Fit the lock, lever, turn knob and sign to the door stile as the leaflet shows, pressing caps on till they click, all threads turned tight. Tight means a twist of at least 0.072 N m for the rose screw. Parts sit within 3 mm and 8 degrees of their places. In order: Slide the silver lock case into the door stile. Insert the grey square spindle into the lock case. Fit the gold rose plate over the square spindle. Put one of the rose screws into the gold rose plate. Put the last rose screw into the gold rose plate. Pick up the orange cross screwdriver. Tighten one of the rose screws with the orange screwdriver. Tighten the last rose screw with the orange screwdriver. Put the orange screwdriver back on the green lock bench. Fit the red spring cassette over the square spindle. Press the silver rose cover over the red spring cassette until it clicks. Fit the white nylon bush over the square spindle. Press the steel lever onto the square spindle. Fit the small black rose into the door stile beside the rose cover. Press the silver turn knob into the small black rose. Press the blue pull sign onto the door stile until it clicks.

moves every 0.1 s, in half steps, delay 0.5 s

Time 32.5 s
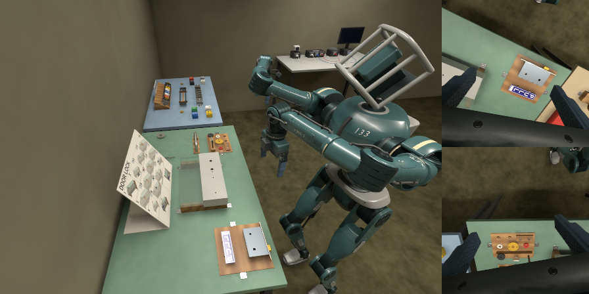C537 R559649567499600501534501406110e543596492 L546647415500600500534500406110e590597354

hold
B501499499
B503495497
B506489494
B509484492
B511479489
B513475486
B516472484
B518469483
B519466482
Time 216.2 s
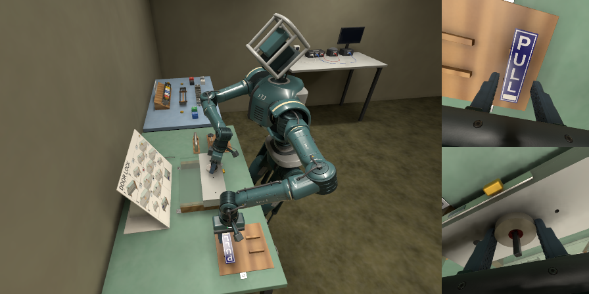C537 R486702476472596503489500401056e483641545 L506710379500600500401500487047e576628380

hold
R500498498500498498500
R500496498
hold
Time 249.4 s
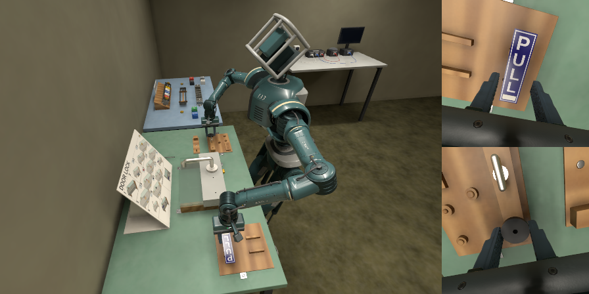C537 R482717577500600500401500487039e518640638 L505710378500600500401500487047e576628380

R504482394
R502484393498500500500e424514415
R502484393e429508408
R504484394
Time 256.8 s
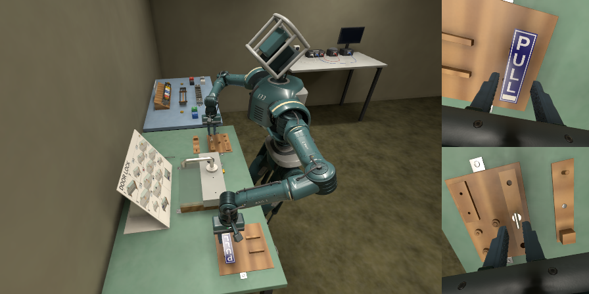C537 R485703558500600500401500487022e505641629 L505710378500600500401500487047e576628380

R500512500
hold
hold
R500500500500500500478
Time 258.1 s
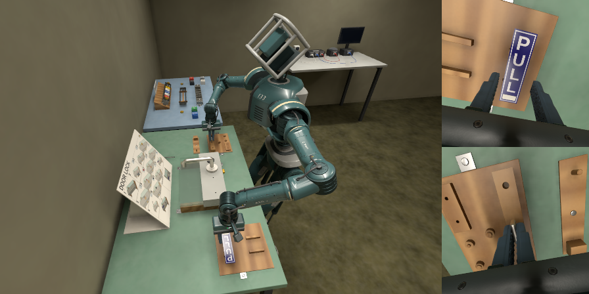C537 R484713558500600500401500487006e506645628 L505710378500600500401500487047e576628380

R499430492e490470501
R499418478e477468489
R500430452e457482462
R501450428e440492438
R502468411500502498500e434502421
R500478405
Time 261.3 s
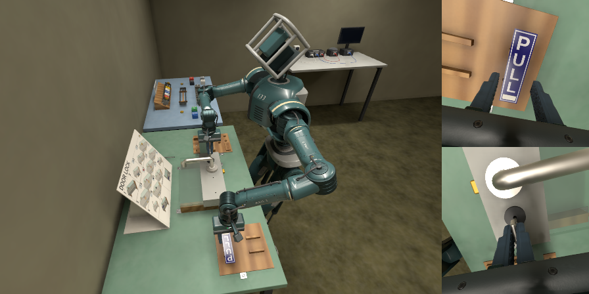C537 R484690493500600500401500489006e479641566 L505710378500600500401500487047e576628380

R500510500
R500510500
R500512500
R500512500
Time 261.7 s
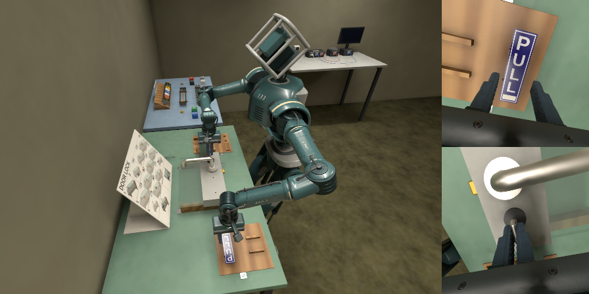C537 R484692493500600500401500489006e479642566 L505710378500600500401500487047e576628380

R500510500
R500510500
R500512500
R500512500
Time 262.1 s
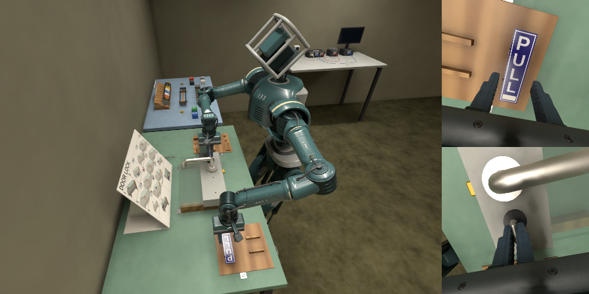C537 R484694493500600500401500489006e479643566 L505710378500600500401500487047e576628380

R500510498
R500510500
R498508500
R500500500
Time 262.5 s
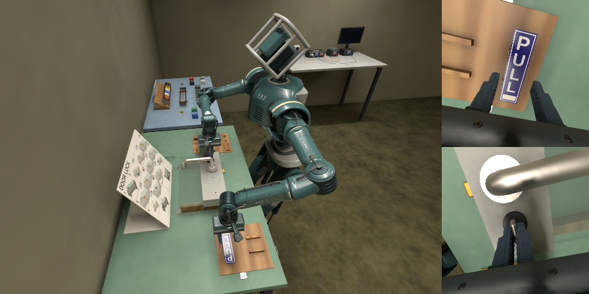C537 R484697493500600500401500489006e479644567 L505710378500600500401500487047e576628380

hold
hold
hold
hold
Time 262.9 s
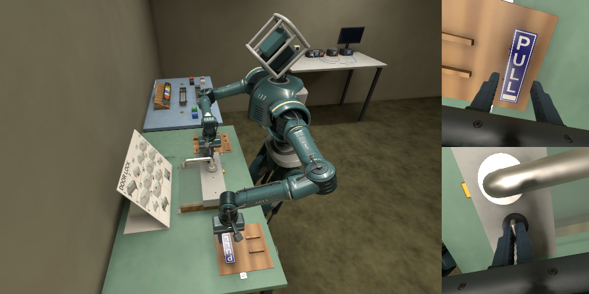C537 R484699493500600500401500489006e480645566 L505710379500600500401500487047e576628380

hold
R498502498
R498506498
R498510498
R498514500
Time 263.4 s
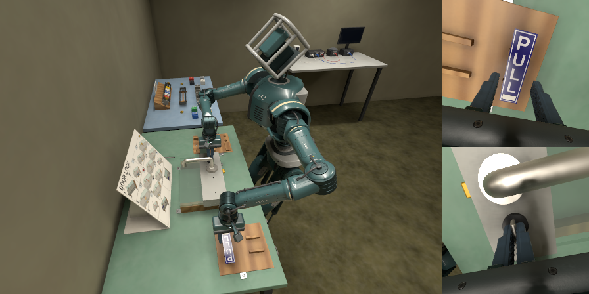C537 R484699493500600500401500489006e479645567 L505710378500600500401500487047e576628380

R498518500
R498522500
R498526498
R498530498
R498532498
R498502498
hold
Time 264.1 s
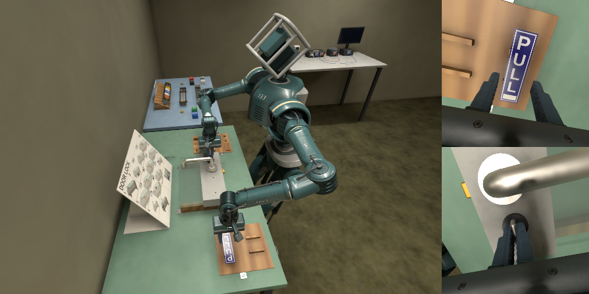C537 R484699493500600500401500489006e480645567 L506710379500600500401500487047e576627380

hold
hold
hold
hold
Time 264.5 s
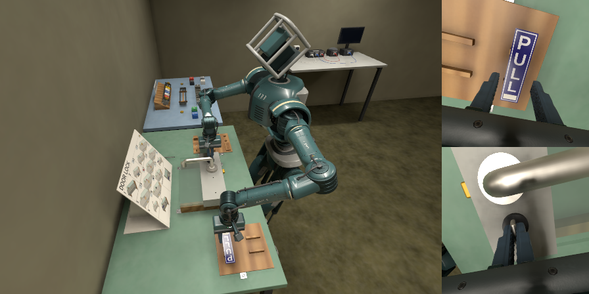C537 R484699493500600500401500489006e480645566 L506710379500600500401500487047e576627380

R498500498
R498496498
hold
hold
R500500500
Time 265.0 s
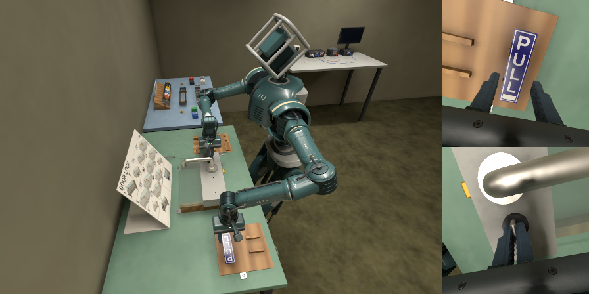C537 R484699493500600500401500489006e479645567 L505710379500600500401500487047e576628380

hold
hold
hold
R500500500500500500516
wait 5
R500474500 L500514500
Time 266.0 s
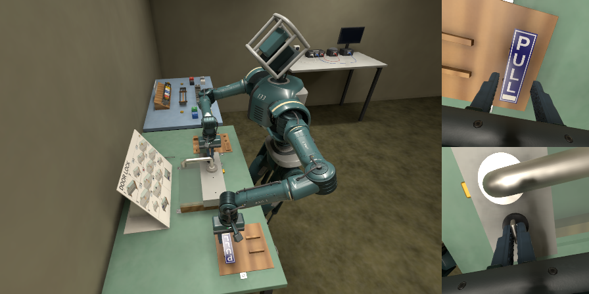C537 R484699493500600500401500489012e479645567 L505710378500600500401500487047e576628380

R500446502500498500500 L500528498
R499426520500492500500 L498536498
R502420545500486500500 L500538500
R507428570500478500500 L500530502
R509444586500472500500 L500522502
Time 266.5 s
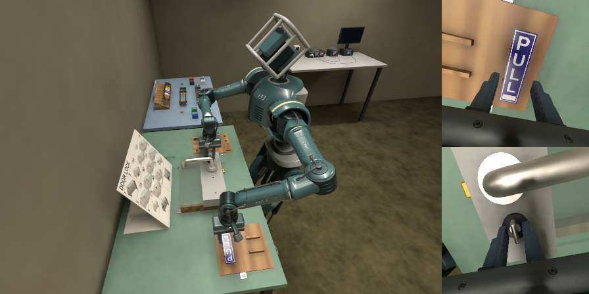C537 R484699493500600500401500489022e479645567 L505710378500600500401500487047e576628380

R510454594502468500500 L500512500
R509458598502466500500e516456597 L502504498500500500460
R511460600502466500500e523454598 L500500500500500500460
R511462598502468500500e532472595 L500500500500500500460
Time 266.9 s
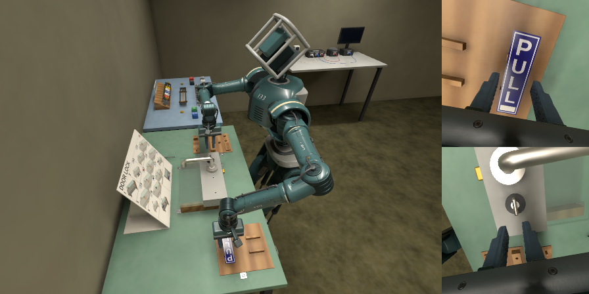C537 R484682499500600500402500481022e478638571 L505718378500600500401500487047e573628380

R508472590502470498500e535486587 L500500500500500500464
R506484575500474498500
R506506547500484500500
R503522521
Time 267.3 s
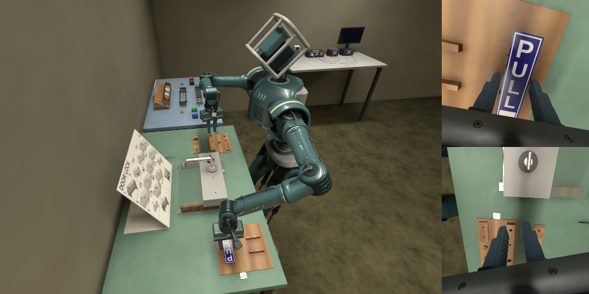C537 R487672520499600500409499458022e480630590 L505720378500600500401500487038e571628380

R499520504502498498500
hold
R500500498500500500500
R500500500
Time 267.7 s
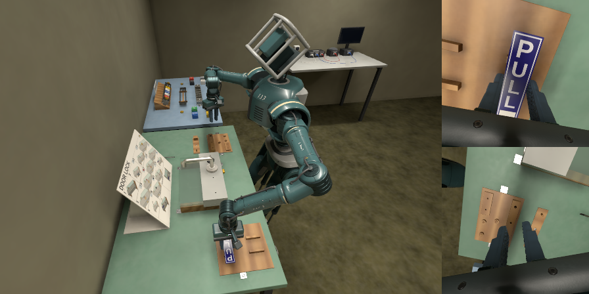C537 R489667538500600499420499440022e487626610 L505720378500600500401500487035e572629380

R500500500
hold
L500496500
L500474500
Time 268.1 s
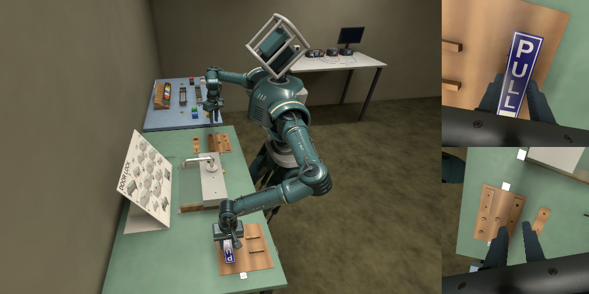C537 R489670539500600500421500439022e489628612 L505720378500600500401500487035e572629380

L499450504
L493432521
L486424543
L479438568
L472460587
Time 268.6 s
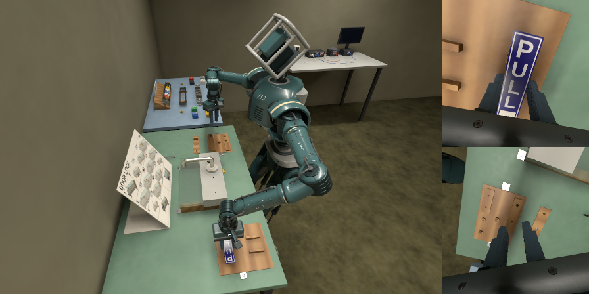C537 R489670539500600500421500439022e489628612 L505720378500600500401500487035e572629380

L469474597
L469480601
L469484599e437494500
L469482599e429490505
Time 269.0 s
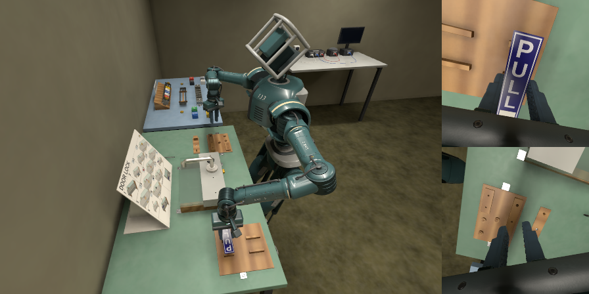C537 R489670539500600500421500439022e489628612 L504709381500600500401500487035e576628380

L469482599e426490508
L469482599e421490518
L469482599
L469484597
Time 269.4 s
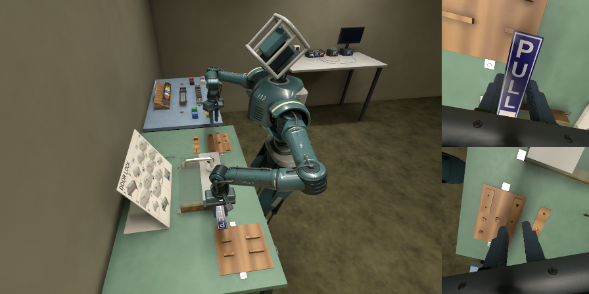C537 R489670539500600500421500439022e489628612 L497699403500600500401500487035e567627380

L472494587
L476506574
L486520543
L494528513
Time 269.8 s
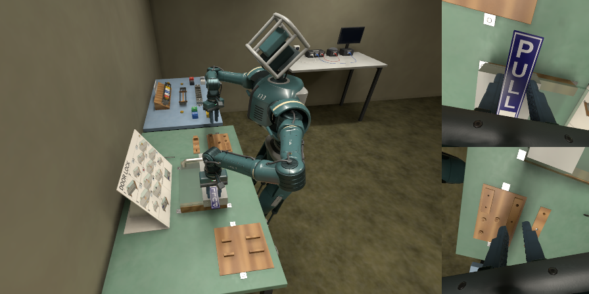C537 R489670539500600500421500439022e489628612 L490695425500600500401500487035e551625382

L500522500
hold
hold
hold
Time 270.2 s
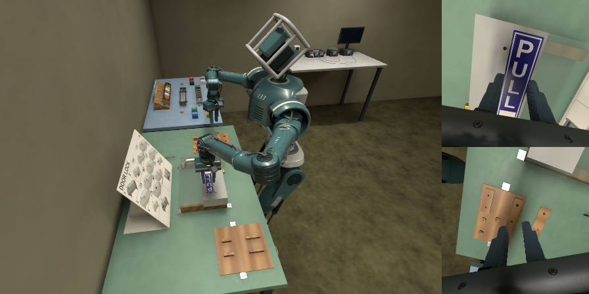C537 R489670539500600500421500439022e489628612 L484694445500600500401500487035e533625389

L502500500
L506500501e503494496
L510502501e502496498
L510502501e504498497
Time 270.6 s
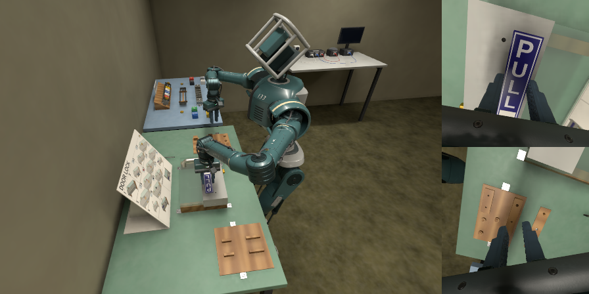C537 R489670539500600500421500439022e489628612 L484698446500600501401500487035e531626390

L510502499e504500497
L510500499
L510502501
L510502501
L512502502
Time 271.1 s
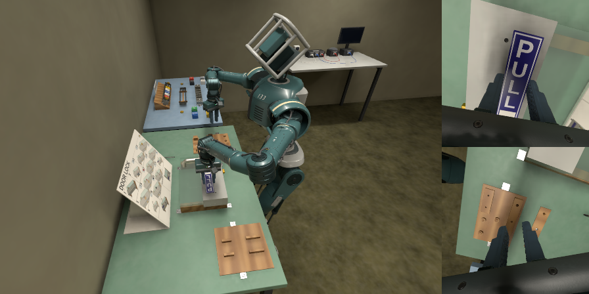C537 R489670539500600500421500439022e489628612 L485698447500600501401500487035e532626389

L512502502
L510502501
L510502499
L508504499
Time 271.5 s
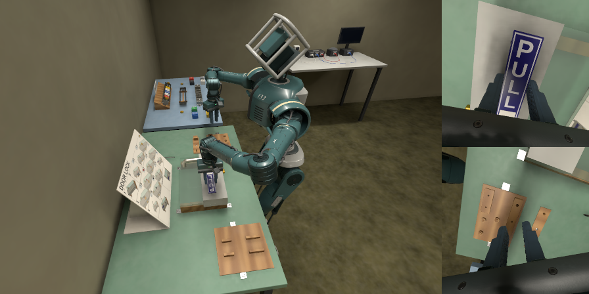C537 R489670539500600500421500439022e489628612 L487699447500600501401500487035e533626389

L506506501
L504508501
L502510500
L500510500
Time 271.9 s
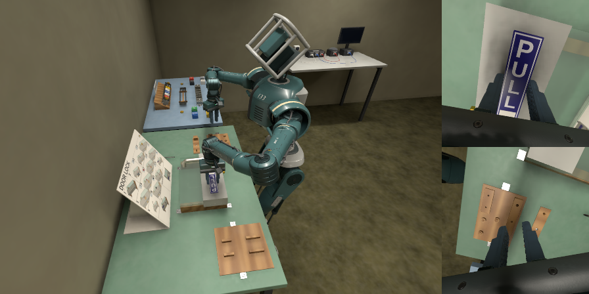C537 R489670539500600500421500439022e489628612 L490699447500600501401500487035e534626388

L500508502
L500508502
L500508500
L500510500
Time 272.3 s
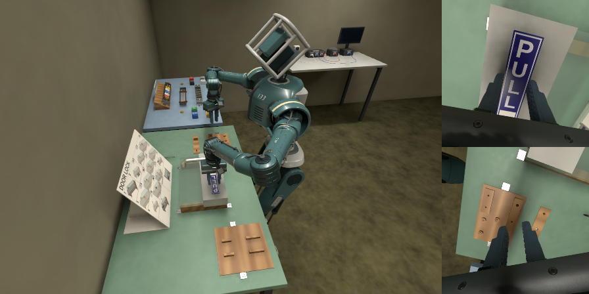C537 R489670539500600500421500439022e489628612 L491700447500600501401500487035e535627388

L500500500
hold
hold
hold
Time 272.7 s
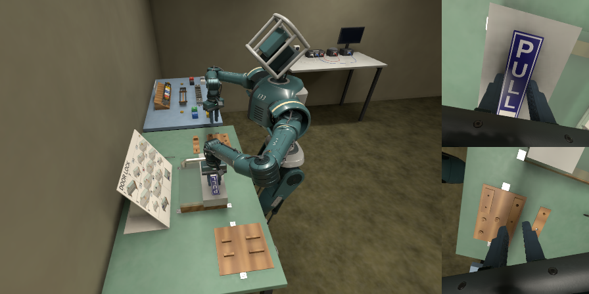C537 R489670539500600500421500439022e489628612 L491702447500600500401500487035e534628388

hold
hold
L500500500500500500510
L500500500500500500507
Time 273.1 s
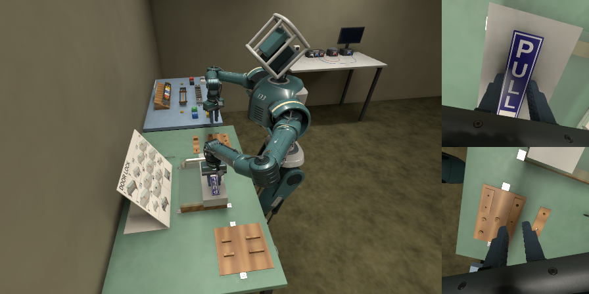C537 R489670539500600500421500439022e489628612 L491703447500600501401500487035e534628388

hold
hold
hold
L500496500
L500490500
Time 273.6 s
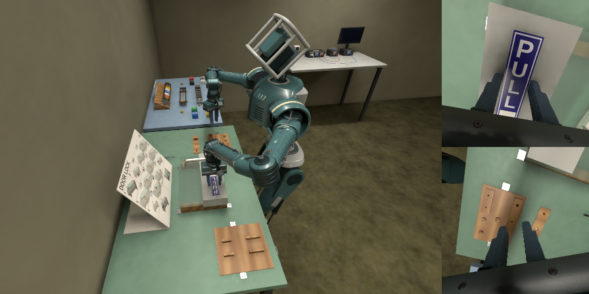C537 R489670539500600500421500439022e489628612 L491703447500600501401500487044e534628388

L500488500
L500492500
hold
hold
L500500500500500500460
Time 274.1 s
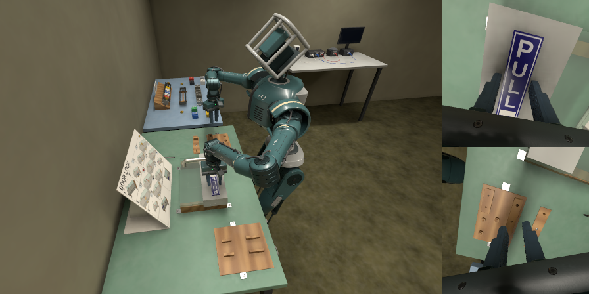C537 R489670539500600500421500439022e489628612 L491702447500600501401500487042e534628388

L500500500500500500460
L500500500500500500463
hold
hold
hold
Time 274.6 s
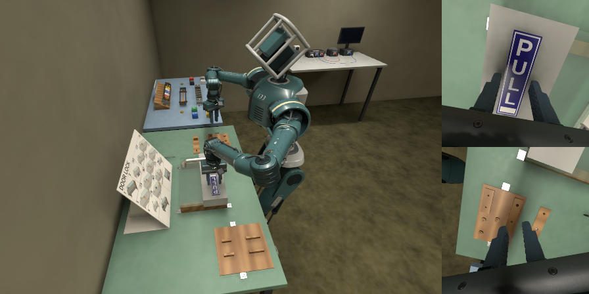C537 R489670539500600500421500439022e489628612 L491701447500600501401500487042e535627388

hold
hold
L500502500
L500506500
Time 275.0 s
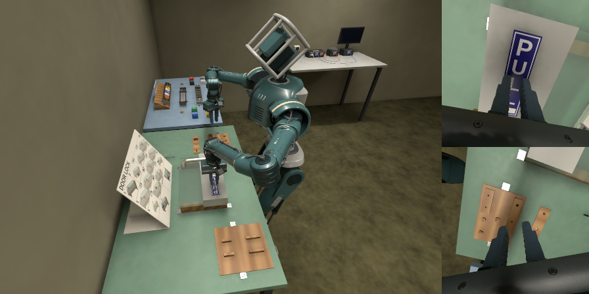C537 R489670539500600500421500439022e489628612 L491701447500600501401500487010e535627388

L500510500
L500510500
L500514500
L500518500
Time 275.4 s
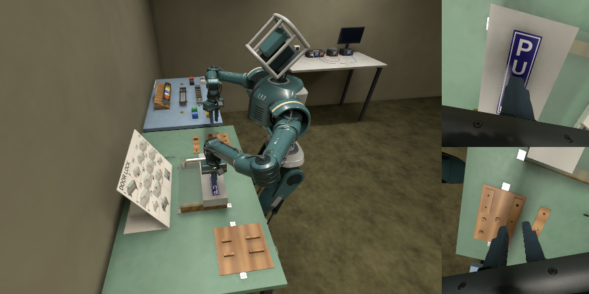C537 R489670539500600500421500439022e489628612 L491701447500600501401500487000e535627388

L500524500
L500528500
L500532500
L498502500
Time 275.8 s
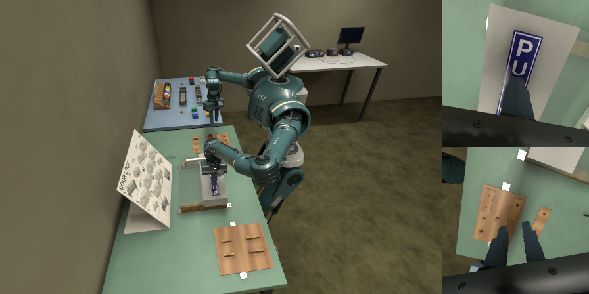C537 R489670539500600500421500439022e489628612 L491702447500600500401500487000e535627388

hold
hold
hold
hold
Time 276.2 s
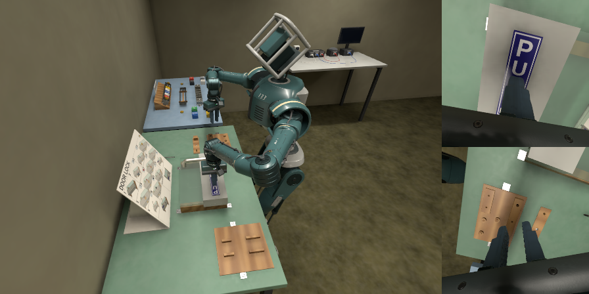C537 R490670539500600500421500439022e489628612 L491702447500600500401500487000e534628388

hold
L504480501
L504456499
L506434489500496500500
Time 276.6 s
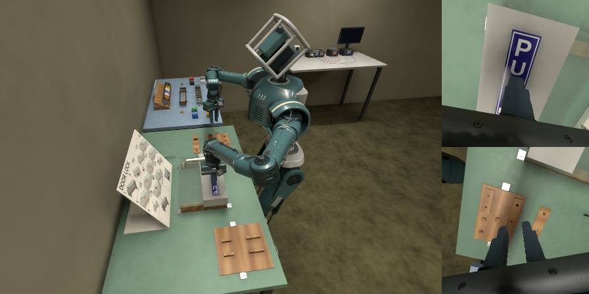C537 R489670539500600500421500439022e489628612 L491702447500600500401500487000e534628388

L511424477500488500540
L519426460500480500540
L528434443500474500540
L531444435500470500540
L531450431500468498500
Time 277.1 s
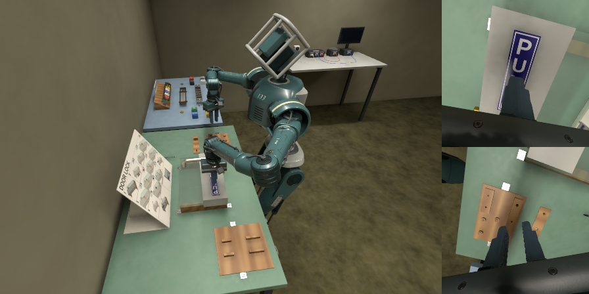C537 R489670539500600500421500439022e489628612 L491697447500600501401500487000e536626387

L533452430498466498500
L533454430498466500500
L531464435500468500500
L526478443500474500500
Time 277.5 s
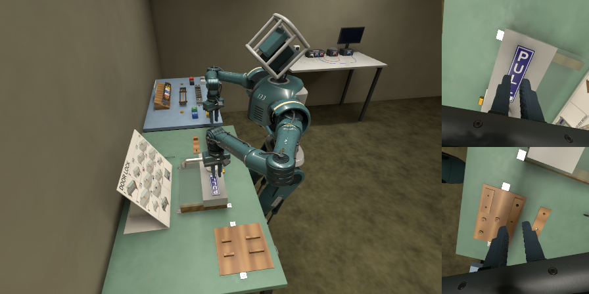C537 R489670539500600500421500439022e489628612 L495681438500600501404500473019e547622383

L517502466498484498500
L506520489
L500518498
hold
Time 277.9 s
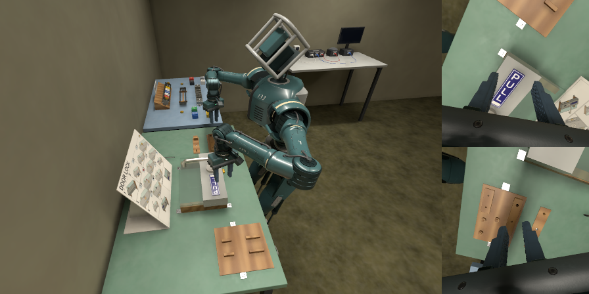C537 R489670539500600500421500439022e489628612 L502670423500600500413500450050e564623380

hold
hold
hold
hold
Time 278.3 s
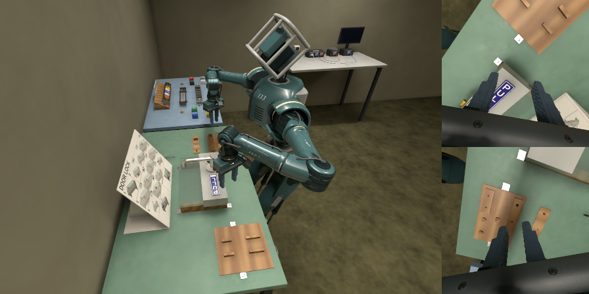C537 R489670539500600500421500439022e489628612 L506670415500600500421500439050e572624380

hold
hold
hold
hold
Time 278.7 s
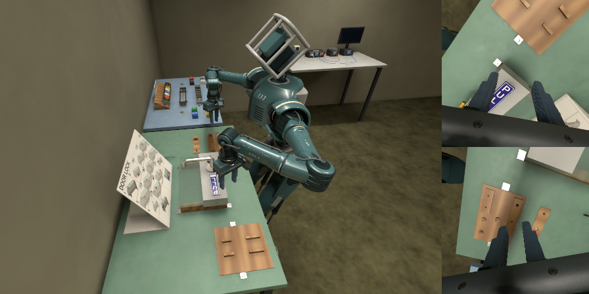C537 R489670539500600500421500439022e489628612 L506670415500600500421500439050e572624380

hold
hold
hold
hold
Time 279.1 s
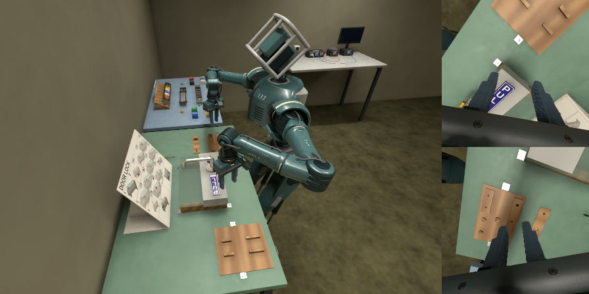C537 R489670539500600500421500439022e489628612 L506670415500600500421500439050e572624380

done
